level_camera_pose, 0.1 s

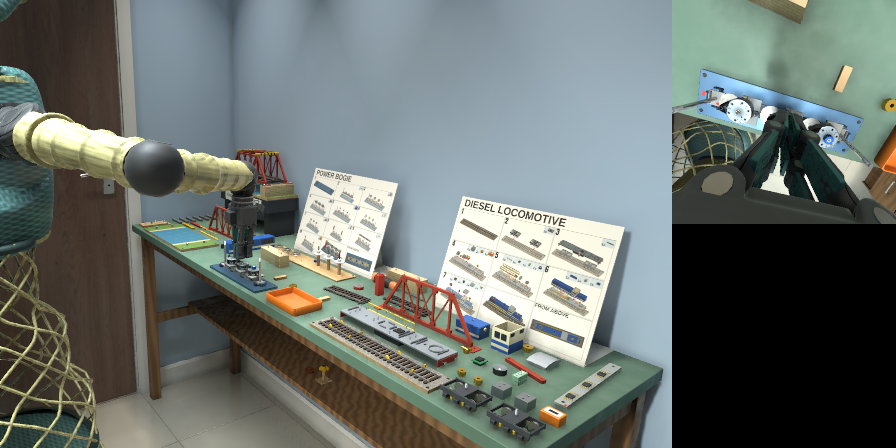R -265 449 1542, 0 100 1, 62 1 -78, 3. Base. Camera 529, 1 22 97, 100 -3 0
R434612636500600501562501422003 B500500500

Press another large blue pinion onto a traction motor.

R434614635500600501562501422000
